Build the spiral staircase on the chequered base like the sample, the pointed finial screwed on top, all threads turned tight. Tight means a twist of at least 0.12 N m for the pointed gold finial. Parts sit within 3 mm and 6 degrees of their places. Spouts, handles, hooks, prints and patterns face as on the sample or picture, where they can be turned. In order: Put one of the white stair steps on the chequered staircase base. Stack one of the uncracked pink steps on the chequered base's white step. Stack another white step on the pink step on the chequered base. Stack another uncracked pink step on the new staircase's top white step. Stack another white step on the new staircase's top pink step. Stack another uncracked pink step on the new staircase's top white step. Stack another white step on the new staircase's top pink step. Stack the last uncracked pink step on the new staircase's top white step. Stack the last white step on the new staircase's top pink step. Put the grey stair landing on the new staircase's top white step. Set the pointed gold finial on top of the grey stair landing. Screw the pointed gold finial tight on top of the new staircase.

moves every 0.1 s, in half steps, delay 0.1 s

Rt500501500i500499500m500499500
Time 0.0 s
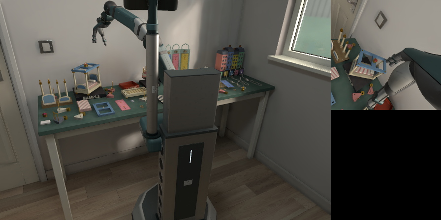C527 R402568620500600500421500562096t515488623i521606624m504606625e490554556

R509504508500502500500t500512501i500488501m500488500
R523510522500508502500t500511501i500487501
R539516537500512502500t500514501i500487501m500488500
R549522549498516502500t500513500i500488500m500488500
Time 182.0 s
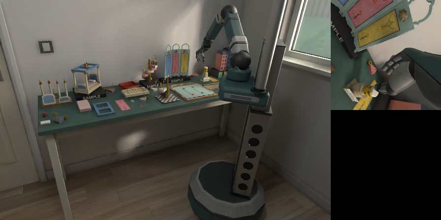C527 R585623741529593521439500580037t515521625i521573626m504573625e605521639

R493538580
R492542584
R492540576502502500500
R494534564
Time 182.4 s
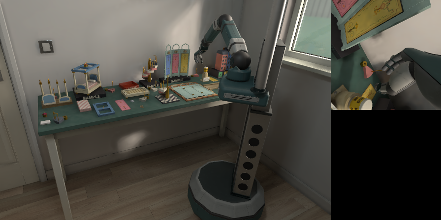C527 R584631758529594520440501580037t515521625i521573626m504573625e603536651

R496524548
R496518534
R497510518
hold
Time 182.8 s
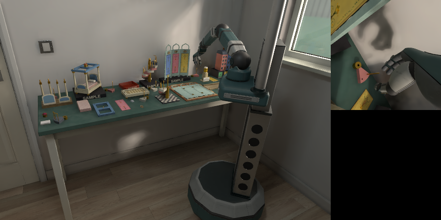C527 R583637769529594520441501581037t515521625i521573626m504573625e603550658

hold
hold
R490514500
R482528499500498500500
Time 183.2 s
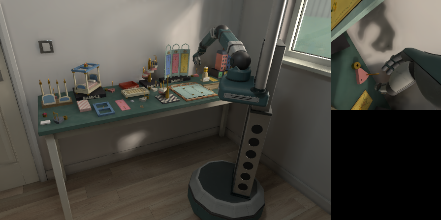C527 R583638770529593521441500581037t515521625i521573626m504573625e603551658

R476540500500496500500
R473546502500496500500
R469554501500496500500
R468558499500496500500
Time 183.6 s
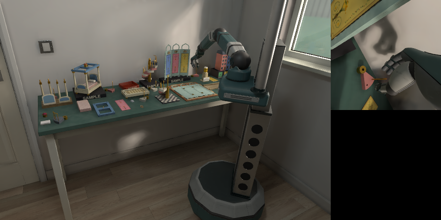C527 R578646770528594521439500579037t515521625i521573626m504573625e600558660

R472558499502496500500
R482552499
R490546500500498500500
R496538499
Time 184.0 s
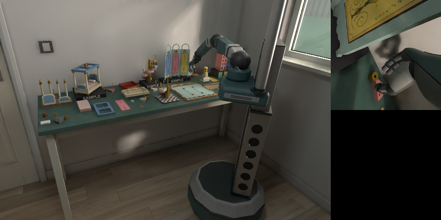C527 R572658770528593522437500578037t515521625i521573626m504573625e598568661

R498528500
R500518500
hold
R500502500
